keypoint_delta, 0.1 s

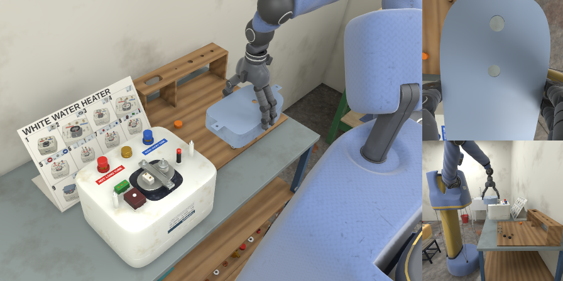R 163 791 961, 0 100 1, 71 0 -70, 148, tips 0 -86 177, 15 85 179, -15 85 179. Base. Camera 1113, 5 70 71, 100 -7 0

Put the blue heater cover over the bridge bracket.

R464477473509500487488500509t500511503i500490503m500490503 B500500500
